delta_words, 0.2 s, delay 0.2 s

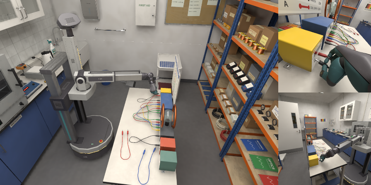R 216 1120 1504, 43 90 -6, -15 1 -99, 0, tips 17 38 104, 19 58 103, 7 32 71, -8 29 64, -17 31 57. Base. Camera 1152, 0 59 81, 100 -1 0

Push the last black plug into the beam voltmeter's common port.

R left 29 down 10 tipaway 1 ccw 4 tipright 2t501505498i501496498m500500502r499501501l501500503 B500500500
